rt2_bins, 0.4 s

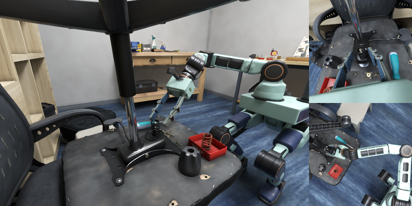R 685 -42 651, 73 21 -65, 29 -96 0, 56. Base. Camera 942 390 886, -45 -83 -33, -88 47 0

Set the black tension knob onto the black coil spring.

0 100 176 134 126 131 153 113 128 128 128
